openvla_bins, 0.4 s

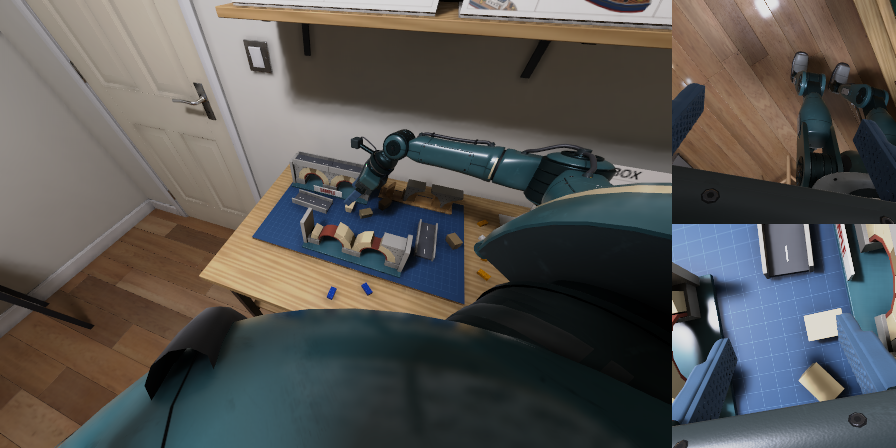R 51 -97 688, -48 43 77, 33 -72 61, 74. L -390 115 187, 0 64 77, 90 -34 28, 110. Base. Head -26 50. Camera 1409, 0 -64 -77

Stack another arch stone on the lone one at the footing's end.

132 139 162 131 123 132 172 128 128 128 128 128 128 255 128 128 128 128 128
